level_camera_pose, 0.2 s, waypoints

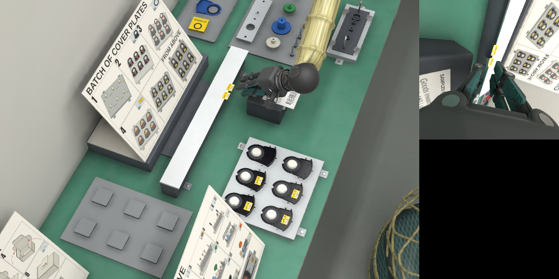R 48 1604 1219, -66 64 40, -59 -77 26, 15. Base. Camera 1716, -3 84 54, 100 4 0
R512901555434564540441423526015 B500500500

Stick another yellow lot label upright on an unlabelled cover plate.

R512901559432560542445420524015
